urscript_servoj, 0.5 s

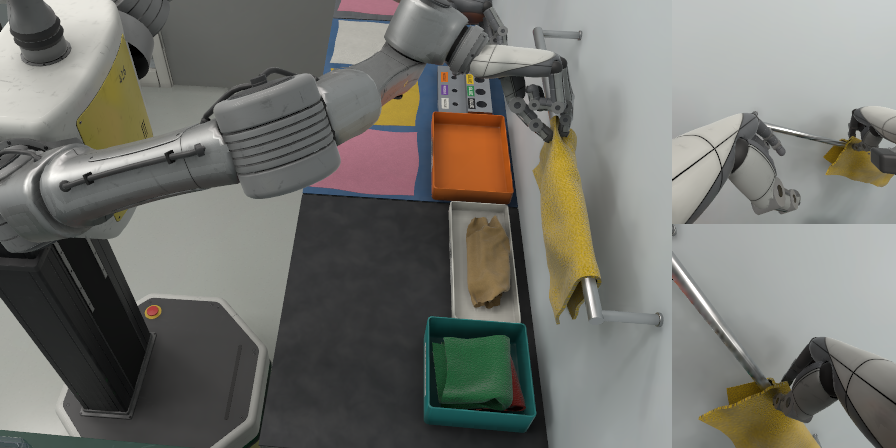R joints 115 36 -104 97 46 -89 90, 773 -58 469, 46 -48 -75, 85 -1 53, 0, tips 17 41 133, 17 60 135, 7 48 68, -11 46 61. L joints 116 76 -112 105 -137 6 -46, 691 148 431, 24 -82 -52, -97 -16 -21, 35, tips 13 -15 134, 16 -86 135, 7 -47 80, -11 -43 71. Torso joints 702. Base. Camera 525 -720 1036, -5 64 -77, 100 7 0
servoj([2.0148, 0.6362, -1.8097, 1.6911, 0.7945, -1.5463, 1.5668]) # right
rq_move(255) # right
set_thumb([0.017, 0.041, 0.133]) # right
set_index([0.017, 0.060, 0.135]) # right
set_middle([0.007, 0.048, 0.068]) # right
set_ring([-0.011, 0.046, 0.061]) # right
servoj([2.0189, 1.3238, -1.9562, 1.8351, -2.3940, 0.1015, -0.8034]) # left
rq_move(169) # left
set_thumb([0.013, -0.015, 0.134]) # left
set_index([0.016, -0.086, 0.135]) # left
set_middle([0.007, -0.047, 0.080]) # left
set_ring([-0.011, -0.043, 0.071]) # left
set_torso([0.702])
set_base([0.000, 0.000, 0.0000])

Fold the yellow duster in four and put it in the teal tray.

servoj([2.0234, 0.6436, -1.8008, 1.7020, 0.8031, -1.5552, 1.5612]) # right
set_thumb([0.017, 0.047, 0.132]) # right
set_index([0.018, 0.053, 0.133]) # right
set_ring([-0.011, 0.046, 0.060]) # right
servoj([2.0194, 1.3249, -1.9558, 1.8366, -2.3939, 0.1023, -0.8037]) # left
rq_move(168) # left
set_thumb([0.013, -0.016, 0.134]) # left
set_index([0.016, -0.086, 0.136]) # left
